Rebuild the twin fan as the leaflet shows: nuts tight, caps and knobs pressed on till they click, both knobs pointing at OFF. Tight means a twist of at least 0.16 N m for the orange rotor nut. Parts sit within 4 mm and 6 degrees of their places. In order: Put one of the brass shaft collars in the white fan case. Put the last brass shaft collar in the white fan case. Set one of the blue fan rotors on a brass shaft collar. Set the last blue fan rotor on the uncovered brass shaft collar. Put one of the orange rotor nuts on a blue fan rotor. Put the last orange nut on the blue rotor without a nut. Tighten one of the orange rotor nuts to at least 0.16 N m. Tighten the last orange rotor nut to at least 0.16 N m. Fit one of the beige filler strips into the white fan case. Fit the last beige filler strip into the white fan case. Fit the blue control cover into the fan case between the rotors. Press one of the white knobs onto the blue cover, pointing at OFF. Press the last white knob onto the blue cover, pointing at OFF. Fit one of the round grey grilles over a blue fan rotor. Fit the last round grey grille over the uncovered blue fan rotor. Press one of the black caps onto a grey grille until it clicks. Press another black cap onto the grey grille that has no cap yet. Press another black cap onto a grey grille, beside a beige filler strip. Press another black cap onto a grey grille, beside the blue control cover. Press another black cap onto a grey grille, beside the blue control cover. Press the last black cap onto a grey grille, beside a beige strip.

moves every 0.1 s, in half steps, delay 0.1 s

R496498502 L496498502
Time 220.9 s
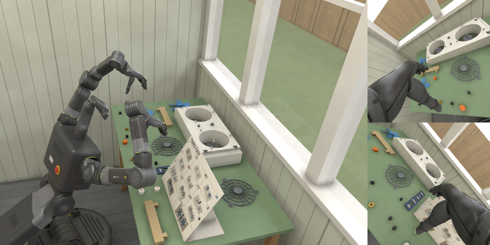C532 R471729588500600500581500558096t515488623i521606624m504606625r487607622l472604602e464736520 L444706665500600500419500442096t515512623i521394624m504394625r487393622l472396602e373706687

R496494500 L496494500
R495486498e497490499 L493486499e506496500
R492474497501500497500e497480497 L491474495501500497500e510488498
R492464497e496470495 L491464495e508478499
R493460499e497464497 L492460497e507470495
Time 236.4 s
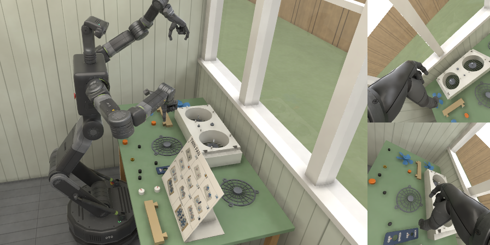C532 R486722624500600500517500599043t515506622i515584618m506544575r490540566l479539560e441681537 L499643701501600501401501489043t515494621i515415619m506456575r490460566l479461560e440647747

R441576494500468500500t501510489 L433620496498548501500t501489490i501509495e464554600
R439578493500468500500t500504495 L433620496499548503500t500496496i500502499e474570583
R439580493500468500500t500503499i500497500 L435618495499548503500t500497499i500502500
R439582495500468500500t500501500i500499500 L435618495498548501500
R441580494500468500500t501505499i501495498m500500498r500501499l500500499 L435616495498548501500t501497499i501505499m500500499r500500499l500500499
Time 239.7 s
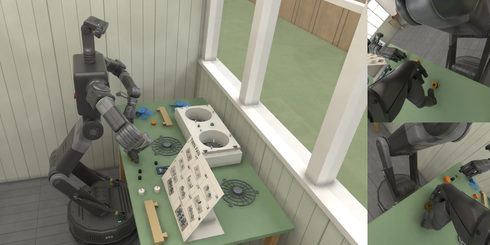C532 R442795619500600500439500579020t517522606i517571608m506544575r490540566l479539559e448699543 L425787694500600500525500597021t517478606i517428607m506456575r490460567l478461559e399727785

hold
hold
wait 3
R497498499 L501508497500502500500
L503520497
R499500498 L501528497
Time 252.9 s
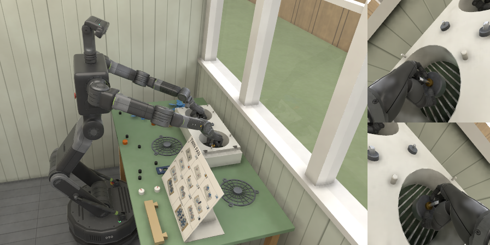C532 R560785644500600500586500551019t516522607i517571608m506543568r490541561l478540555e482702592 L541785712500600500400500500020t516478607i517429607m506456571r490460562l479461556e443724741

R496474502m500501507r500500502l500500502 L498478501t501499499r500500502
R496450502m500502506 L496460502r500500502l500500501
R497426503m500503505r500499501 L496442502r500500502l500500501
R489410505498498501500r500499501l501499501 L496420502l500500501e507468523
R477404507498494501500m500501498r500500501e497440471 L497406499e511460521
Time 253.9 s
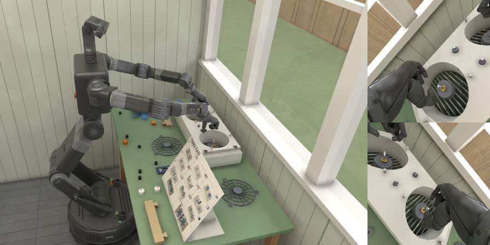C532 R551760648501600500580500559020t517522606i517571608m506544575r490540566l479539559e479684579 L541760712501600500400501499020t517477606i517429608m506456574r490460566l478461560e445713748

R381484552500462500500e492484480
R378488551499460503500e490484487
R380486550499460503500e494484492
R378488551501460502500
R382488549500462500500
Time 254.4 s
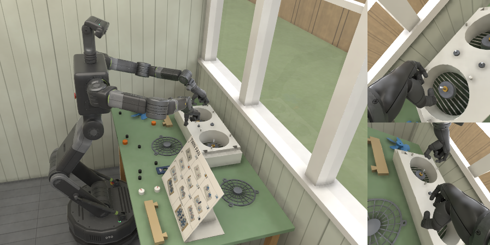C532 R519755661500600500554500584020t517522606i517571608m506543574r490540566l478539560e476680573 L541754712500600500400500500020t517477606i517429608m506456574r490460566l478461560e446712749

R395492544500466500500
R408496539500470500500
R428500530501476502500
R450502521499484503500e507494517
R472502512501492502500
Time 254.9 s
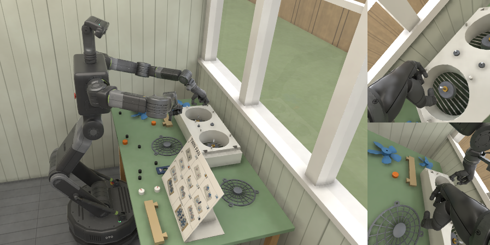C532 R495754671501600500529500596020t517522606i517571608m506543574r490540566l478539560e477679574 L541754712500600500400500500020t517477606i517429608m506456574r490460566l478461560e446712748

hold
R496498502500500500500
hold
hold
hold
hold
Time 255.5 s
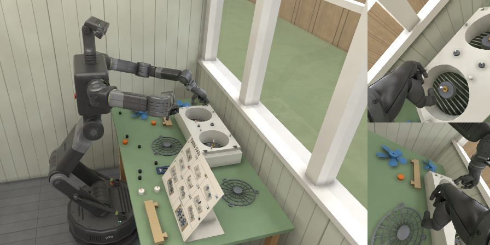C532 R492754672500600500526500597020t517522606i517571608m506543574r490540566l478539560e477679576 L541754712500600500400500500020t517477606i517429608m506456574r490460566l478461560e446712749

R498498501 Lt500502504i500497505m500500504
Lt500510513i500487514m499497521
Lt502522517i503475516m498481540
Lt499529512i506473510m499451543
Lt500523504i506482502m501443527
Lt497511499i504493499m502466509
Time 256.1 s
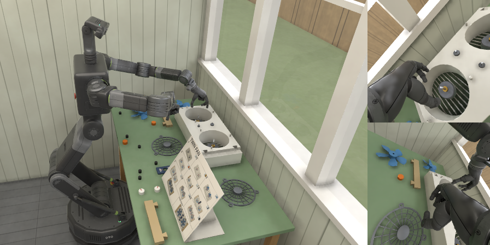C532 R492754672500600500526500597020t517522606i517571608m506543574r490540566l478539560e477679576 L541754712500600500400500500066t518500624i520402625m504435617r490460566l478461560e446712749

Lt498505499i502498500m501482500
Li501499500
hold
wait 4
Rt501497505i500505506m500500505
Rt501488514i501516515m499505523
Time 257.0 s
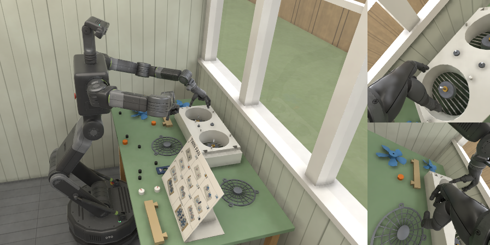C532 R492754672500600500526500597020t517522606i517571608m506543574r490540566l478539560e477679576 L541754712500600500400500500096t515512623i524394624m506394625r490460566l478461560e446712749

Rt502477517i503527515m498528543
Rt501471511i506523509m498551543
Rt498479503i506516501m501555524
Rt497489499m503531505
Rm502515499
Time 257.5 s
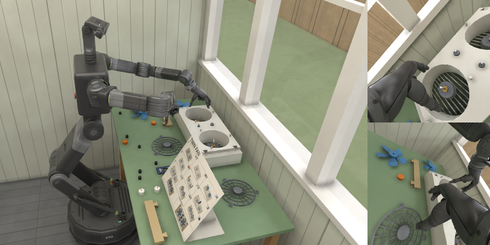C532 R492754672500600500526500597090t518492624i522603625m504591626r490540566l478539560e477679576 L541754712500600500400500500096t515512623i524394624m506394625r490460566l478461560e446712749

hold
Rm500504500
hold
hold
L492498512500496500500t500495501i500501500m500501500
L487500525500492500500t500488502i500507501m500507500
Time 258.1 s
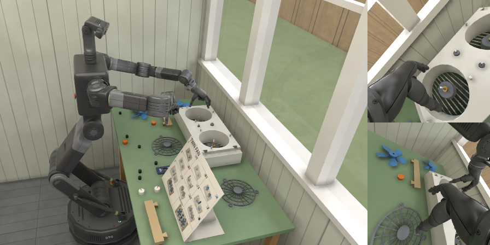C532 R492754672500600500526500597096t515488623i523606624m506606625r490540566l478539560e477679576 L541754712500600500400500500096t515512623i524394624m506394625r490460566l478461560e446712749

L476502547500486500500t500484501i500511501m500512500
L467504566500482500500t500486500i500514500m500512500
L455508590500474500500t499490500i500512500m500512500e459508563
L451510605500470500500i500505500m500510500e451506568
L447516616500468500500i500505500m500505500
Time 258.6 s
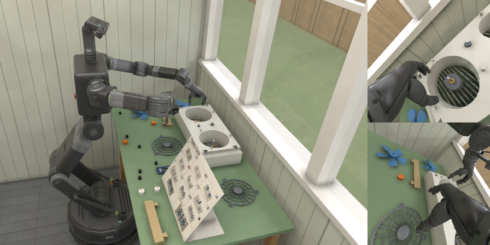C532 R492754672500600500526500597096t515488623i523606624m506606625r490540566l478539560e477679576 L535756725500600500401500487068t515493624i524411625m506409625r490460566l478461560e440714758

L446524614500468500500t500497500i500501500m500499500
L447532611500466500500t501493500i500503500m501500500r500499498l501500498
L450538608500468500500t501500500i500501500m500501500r500499500l501500500
L449548606501468502500t500502500m500503500r500500501e448514541
L452552603501470502500e450512536
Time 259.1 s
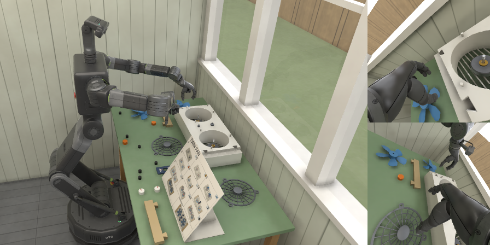C532 R492754672500600500526500597096t515488623i523606624m506606625r490540566l478539560e477678576 L522762753501600500409501459058t515487625i524415625m506414625r490460565l479461559e426718773

L457554589500474500500e457512527
L463548576500478500500
L473540555500484500500
L482530536500490500500
L492516516500494500500
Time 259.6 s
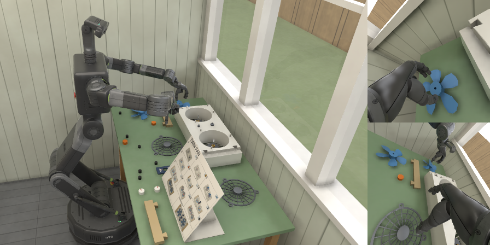C532 R492754672500600500526500597096t515488623i523606624m506606625r490540566l478539560e477678576 L512775774500600500419500441060t515490625i524415625m506416625r490460566l479461560e415721779

L495506504
hold
hold
hold
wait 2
L498496496
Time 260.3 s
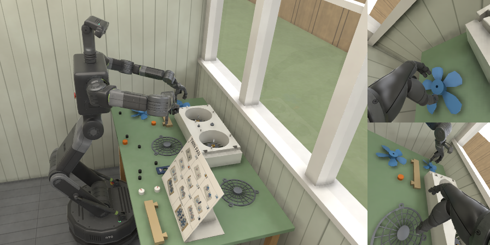C532 R492754672500600500526500597096t515488623i523606624m506606625r490540566l478539560e477678576 L511778776500600500421500439060t515490625i524415625m506416625r490460566l479461560e414722780

hold
hold
L499498498
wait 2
L498508501
L498520501
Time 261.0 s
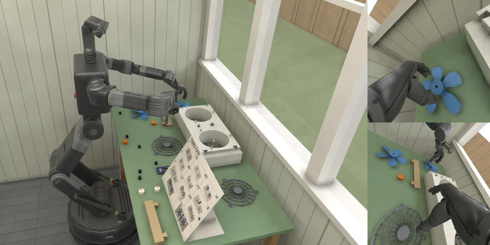C532 R492754672500600500526500597096t515488623i523606624m506606625r490540566l478539560e477678576 L512778776500600500421500439060t515490625i524415625m506416625r490460566l479461560e415722779

L497530499
L499532498
L499528498
L497522499
L497514499
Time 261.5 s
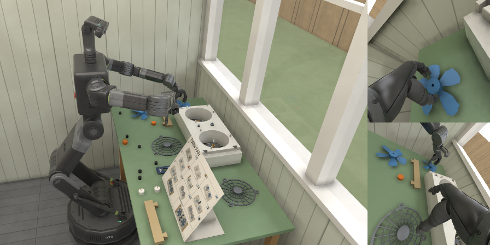C532 R492754672500600500526500597096t515488623i523606624m506606625r490540566l478539560e477678576 L512785776500600500421500439060t515490625i524415625m506416625r490460566l479461560e415725778

L497510499
hold
hold
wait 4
Lt500496500i500505500m500505500
hold
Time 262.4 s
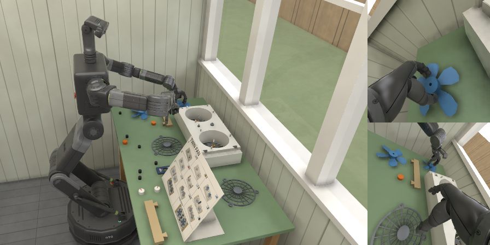C532 R492754672500600500526500597096t515488623i523606624m506606625r490540566l478539560e477678576 L512787776500600500421500439060t515490625i524415625m506416625r490460566l479461560e415726777

Lt500496500i500505500m500505500
Lt500496500i500505500m500505500
Lt500496500i500505500m500505500
Lt500496500i500505500m500505500
Lt500496500i500505500m500505500
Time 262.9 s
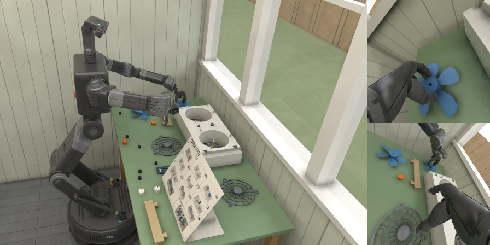C532 R492754672500600500526500597096t515488623i523606624m506606625r490540566l478539560e477678576 L512787776500600500421500439045t515484625i524424625m506424625r490460566l479461560e415726777

Lt500501500i500502500m500505500
Lt500496499m500502499
Lt501486498i499505499m500504498r500500498l500500498
Lt501477495i499509498m500507497r500500497
L499494498t502476495i499511498m500510497l500500497
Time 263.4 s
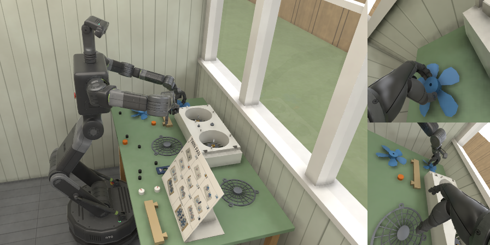C532 R492754672500600500526500597096t515488623i523606624m506606625r490540566l478539560e477678576 L512787776500600500421500439041t515483624i524426625m506427625r490460566l479461559e415726777

L499488498i499513498m500512497r500500497
L499472498r500500497l501500498
L500454496i499513497r500500497l501499498
L502430490500502500500t502477494r500500497l501499498
L506408484l500500498e511464515
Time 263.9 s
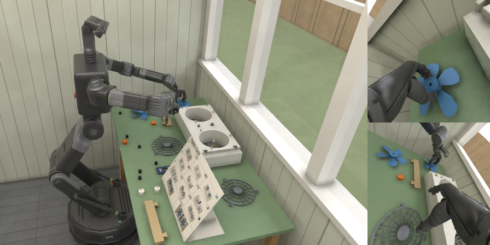C532 R492754672500600500526500597096t515488623i523606624m506606625r490540566l478539560e477678576 L512783776500600500421500439039t515481624i524427626m507428625r491460561l479460555e415724778

L511398474500504500500i498512497r500499497l500500498e517460510
L519396457500508500500e529462501
L526412437500512500500
L534432421501514502500t502476495r499499499l500499499
L540452405500516500500
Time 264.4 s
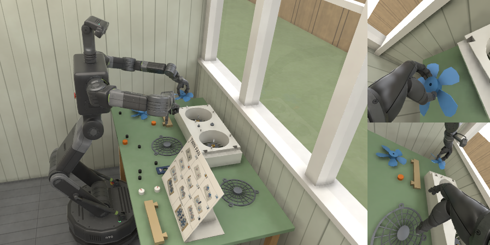C532 R492754672500600500526500597096t515488623i523606624m506606625r490540566l478539560e477678576 L516760767500600500418500443039t515482624i523427625m507428625r491459557l479460553e420716779

L547468394500518500500
L549482389500518500500r500499499l500499499
L550490386500518500500e563490432
L550496386500520500500e559488430
L552496385500520500500
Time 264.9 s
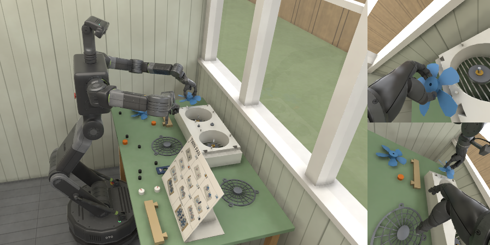C532 R492754672500600500526500597096t515488623i523606624m506606625r490540566l478539560e477678576 L527753742500600500410500456039t515482624i523427625m507428625r490458556l478458551e434714766

L548504391499518498500
L542512402501516497500
L533524423501514497500
L524530444499510498500
L514532466
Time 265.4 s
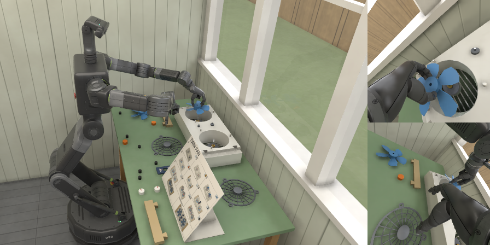C532 R492754672500600500526500597096t515488623i523606624m506606625r490540566l478539560e477678576 L539756716500600501405500470039t515482624i523427625m507428625r490458556l478458551e446713747

L504530483500502500500
L498520496
L496510502
L498500501499500498500
hold
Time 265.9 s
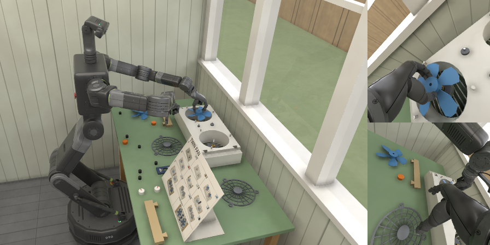C532 R492754672500600500526500597096t515488623i523606624m506606625r490540566l478539560e477678576 L541763712499600501404500472039t515482624i523427625m507428625r490458556l478458551e447715742

hold
L496496502
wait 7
L497498503
hold
hold
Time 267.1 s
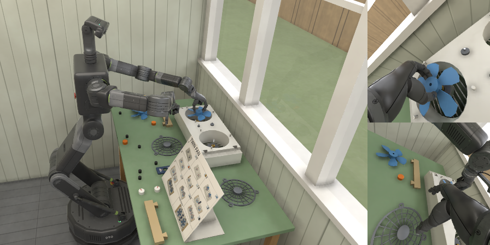C532 R492754672500600500526500597096t515488623i523606624m506606625r490540566l478539560e477678576 L541763712500600500404500472039t515482624i523427625m507428625r490458556l478458551e447716742

L496496502
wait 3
Lt503476494m499511496r500499500
hold
hold
L498500501502498499500
L500502500502496499500
